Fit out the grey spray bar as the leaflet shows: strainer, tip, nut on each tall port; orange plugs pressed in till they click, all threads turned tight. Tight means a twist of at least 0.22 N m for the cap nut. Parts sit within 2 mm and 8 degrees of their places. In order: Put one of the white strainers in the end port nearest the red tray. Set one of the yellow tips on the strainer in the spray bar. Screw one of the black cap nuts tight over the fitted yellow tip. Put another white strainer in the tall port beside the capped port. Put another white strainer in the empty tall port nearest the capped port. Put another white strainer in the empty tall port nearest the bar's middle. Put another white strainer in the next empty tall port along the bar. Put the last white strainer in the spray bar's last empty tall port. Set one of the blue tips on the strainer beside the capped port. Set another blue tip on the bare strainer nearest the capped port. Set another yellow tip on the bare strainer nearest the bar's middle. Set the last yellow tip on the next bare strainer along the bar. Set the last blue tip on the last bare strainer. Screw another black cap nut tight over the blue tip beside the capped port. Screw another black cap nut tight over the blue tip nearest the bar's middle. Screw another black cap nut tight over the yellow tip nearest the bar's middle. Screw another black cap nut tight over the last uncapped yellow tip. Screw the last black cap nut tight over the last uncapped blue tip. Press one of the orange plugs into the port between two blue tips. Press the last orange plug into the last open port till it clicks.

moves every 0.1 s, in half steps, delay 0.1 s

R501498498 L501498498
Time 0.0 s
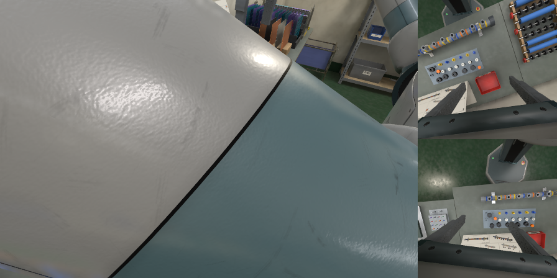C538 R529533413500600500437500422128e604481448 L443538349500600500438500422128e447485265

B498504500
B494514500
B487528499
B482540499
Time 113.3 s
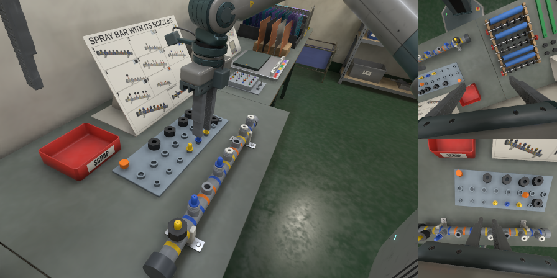C538 R500586368501600499554501584027e572494406 L432538306500600500437500422128e435485223

R469564554
R481554535
R490542520
R496526509
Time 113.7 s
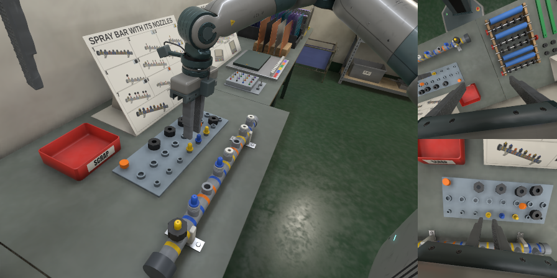C538 R495597377501600499554500584027e569501408 L432538306500600500437500422128e435485222

hold
hold
R501500498
hold
hold
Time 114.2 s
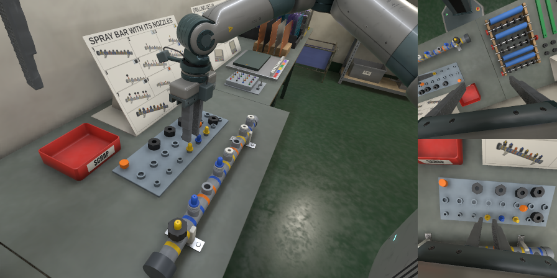C538 R494599378500600500554500584027e568503409 L432538306500600500437500422128e435485222

hold
R501506498
R503516500
R502524501
R502526501
R500526500502500501500
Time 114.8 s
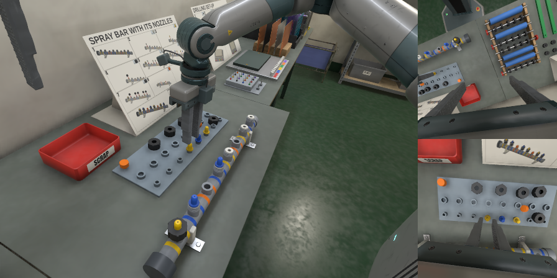C538 R494602378500600500554500584027e568506409 L432538306500600500437500422128e435485223

R501526498
R503526500
R503524500
R503518500
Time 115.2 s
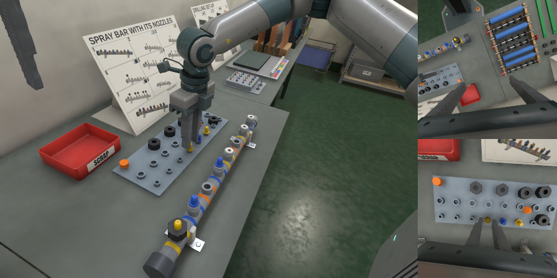C538 R494606378500600500554500584027e567507409 L432538306500600500437500422128e435485223

R501512498
hold
R501502498
hold
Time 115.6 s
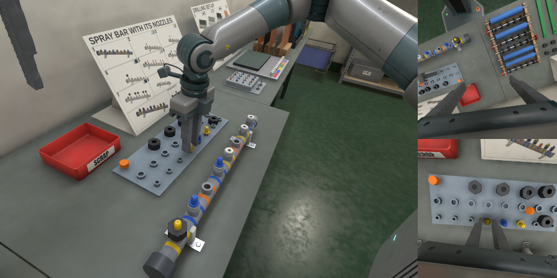C538 R494609378500600500554500584027e566509409 L432538306500600500437500422128e435485223

R501500498500500500473
hold
hold
hold
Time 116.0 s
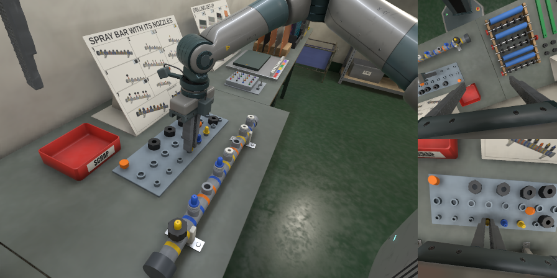C538 R494609378500600500554500584012e566509409 L432538306500600500437500422128e435485223

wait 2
R503486500
R503470500
R503448500
R506432495
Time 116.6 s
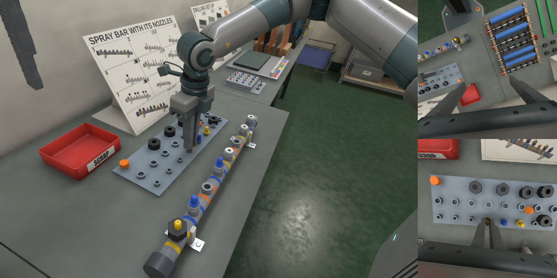C538 R494607378500600500554500584012e567508409 L432538306500600500437500422128e435485223

R522418484e523452493
R541408473e535444494
R562404459e548438494
R576406450
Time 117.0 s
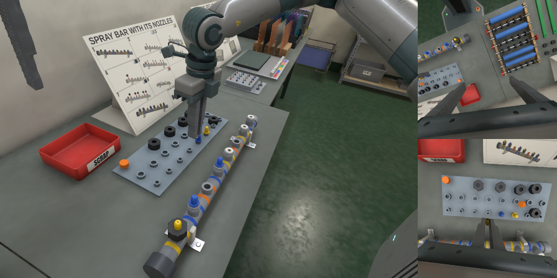C538 R498593375499600501554500584012e571501409 L432538306500600500437500422128e435485223

R584420443
R585436441
R578464447
R568488454
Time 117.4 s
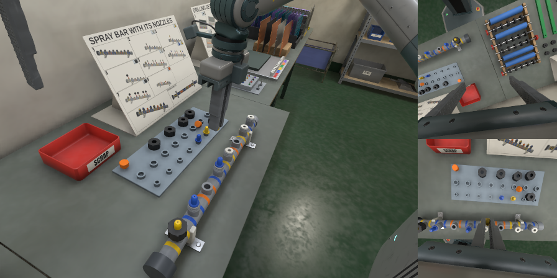C538 R511581366499600501554500584012e581492408 L432538306500600500437500422128e435485223

R551508466
R533518477e503502502
R517516488
hold
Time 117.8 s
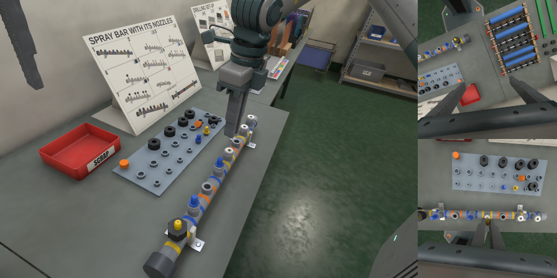C538 R519582361500600500554500584012e585490408 L432538306500600500437500422128e435485223

hold
hold
hold
R503514500
R503528500
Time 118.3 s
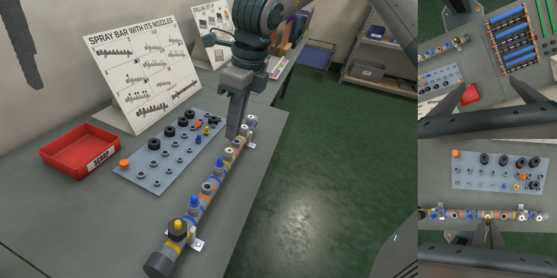C538 R519583361500600500554500584012e585490408 L432538306500600500437500422128e435485223

R503538500
R503536500
R503530500
R503524500
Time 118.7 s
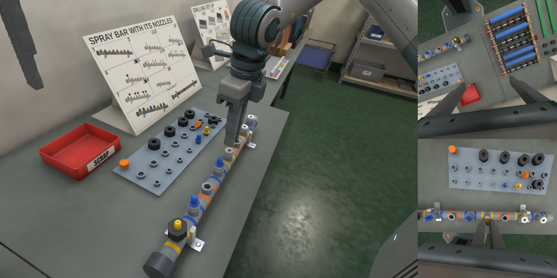C538 R519588361500600500554500584012e583493409 L432538306500600500437500422128e435485223

R500518500
R500514500
R501512498
R501510498
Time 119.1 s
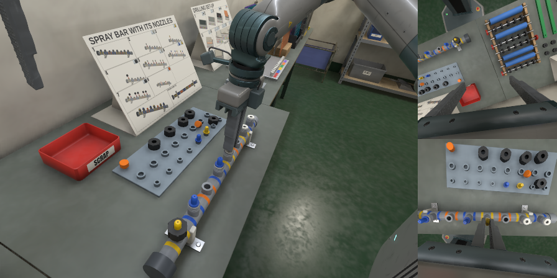C538 R519592361500600500554500584012e582495410 L432538306500600500437500422128e435485223

hold
R501502498
hold
hold
R501500498500500500512
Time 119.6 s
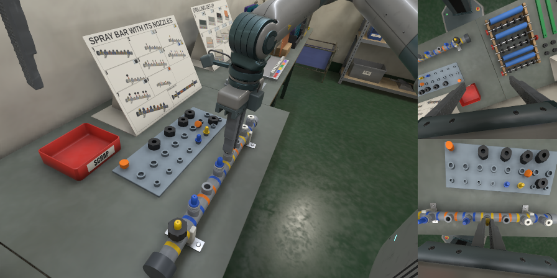C538 R519593361500600500554500584012e582496410 L432538306500600500437500422128e435485223

hold
hold
hold
R503492500
R503480500
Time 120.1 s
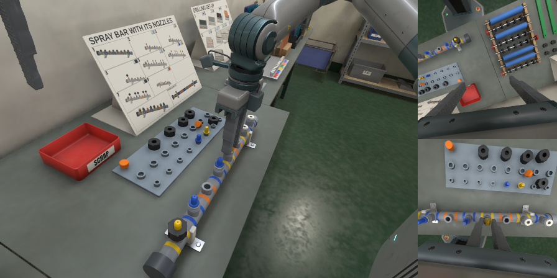C538 R519593361500600500554500584024e582496410 L432538306500600500437500422128e435485223

R500462503
R498446509e517470491
R492438527e525474494
R483436552e530482497
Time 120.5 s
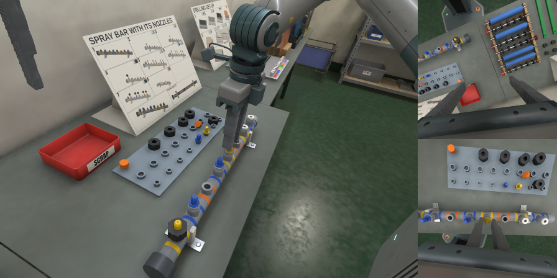C538 R519588362500600500554500584024e583494410 L432538306500600500437500422128e435485223

R475452579500500500503e529500505
R467476603e522516511
R464506613e511532516
R461534616e498546519
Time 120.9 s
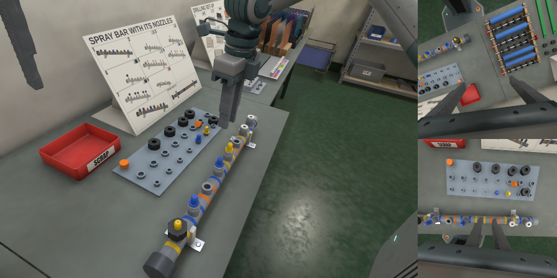C538 R514580375500600500554500584027e589494411 L432538306500600500437500422128e435485223

R465554609e489550517
R470566595e483550515
R475566579
R481564561
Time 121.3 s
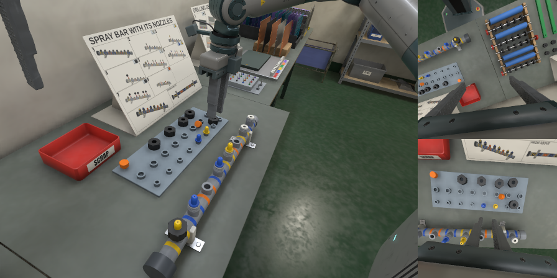C538 R509587391500600499554500584027e589500413 L432538307500600500437500422128e435485223

R487556540
R492546524
R496530512
hold
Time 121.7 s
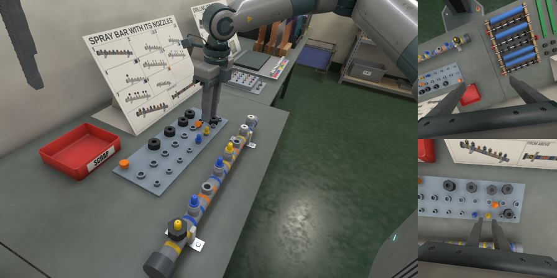C538 R506597399500600500554500584027e587506415 L432538307500600500437500422128e435485223

hold
R501500498
hold
hold
hold
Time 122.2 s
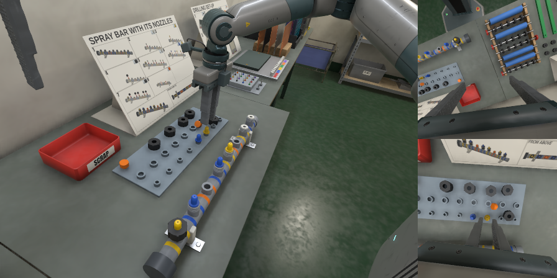C538 R506599400500600500554500584027e586507415 L432538306500600500437500422128e435485223

hold
R500498497
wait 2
R501506498
R502514497
R502522497
R501524498
